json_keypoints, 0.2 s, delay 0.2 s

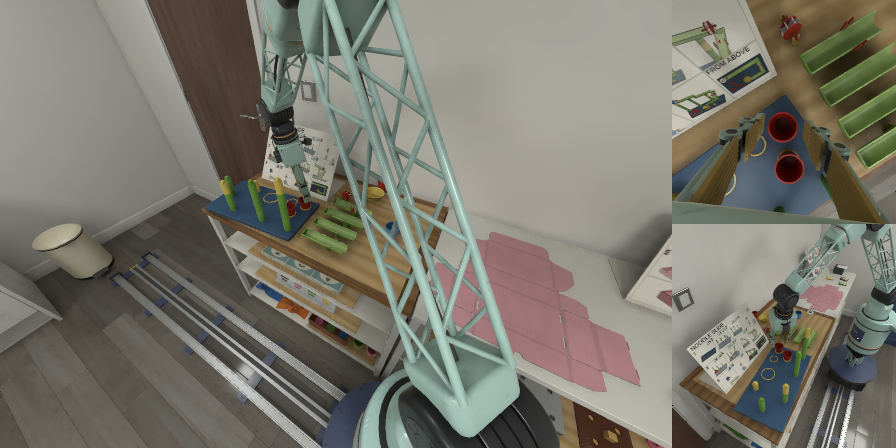R 849 38 111, 0 -18 -98, -100 0 1, 68. Base. Head -20 43. Camera 58 182 666, 69 -25 -68, -34 -94 0
{"arm": {"points": [849.3, 59.2, 229.6, 892.5, 38.3, 111.2, 805.0, 37.9, 111.7]}, "base": [0.0, 0.0, 0.000], "head": [-0.348, 0.752]}

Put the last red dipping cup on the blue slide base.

{"arm": {"points": [835.2, -7.4, 281.1, 885.3, -22.1, 163.4, 792.8, -35.1, 162.7]}, "base": [-0.1, -0.1, 0.000]}
